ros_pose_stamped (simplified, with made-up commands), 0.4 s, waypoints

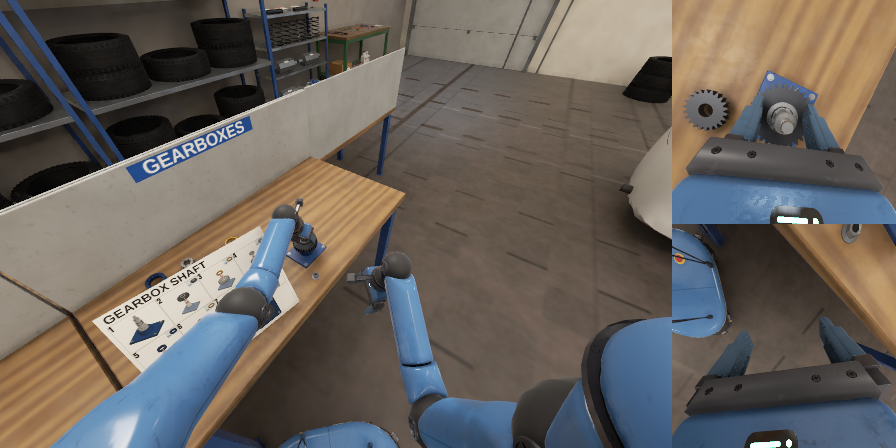R 489 -164 68, 20 26 -95, 97 8 23, 94. L 757 2 85, 40 -22 -89, -50 -87 0, 56. Base. Camera 109 -13 799, 69 -11 -71, -16 -99 0
right_pose: {position: {x: 0.4885, y: -0.1641, z: 0.0685}, orientation: {x: -0.658, y: -0.734, z: -0.165, w: 0.010}}
right_gripper: {position: 0.0940}
left_pose: {position: {x: 0.7569, y: 0.0024, z: 0.0851}, orientation: {x: 0.939, y: -0.250, z: 0.227, w: 0.059}}
left_gripper: {position: 0.0564}
base: {forward: 0.0000, left: 0.0000, turn_left: 0.000}

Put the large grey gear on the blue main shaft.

right_pose: {position: {x: 0.4891, y: -0.1641, z: 0.0678}, orientation: {x: -0.658, y: -0.734, z: -0.165, w: 0.011}}
left_pose: {position: {x: 0.7569, y: 0.0024, z: 0.1151}, orientation: {x: 0.939, y: -0.250, z: 0.228, w: 0.057}}
base: {forward: 0.0001, left: -0.0003, turn_left: 0.000}
